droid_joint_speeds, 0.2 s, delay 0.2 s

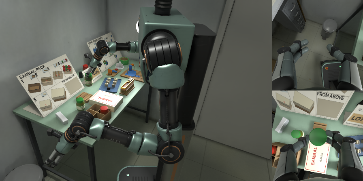R joints -17 48 123 30 -73 127, 443 -392 216, 45 -9 -89, -20 -98 0, 39, tips 0 -28 145, 12 28 146, -12 28 146. L joints -15 14 122 14 -71 90, 461 261 186, 57 -8 -82, -14 -99 0, 50, tips 0 34 145, 12 -33 147, -12 -33 147. Torso joints 836. Base. Camera 178 784 847, -5 -84 -54, -100 2 6

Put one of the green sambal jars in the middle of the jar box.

[0.03, -0.51, 0.15, -0.07, -0.20, -0.85, 0.81, 0.000, 0.000, 0.000, 0.000, 0.000, 0.000, 0.000, 0.000, 0.000, 0.00, 0.01, 0.00, 0.00, 0.00, 0.00, 0.60, 0.000, 0.000, 0.000, 0.000, 0.000, 0.000, 0.000, 0.000, 0.000, 0.000, 0.000, 0.000, 0.00]
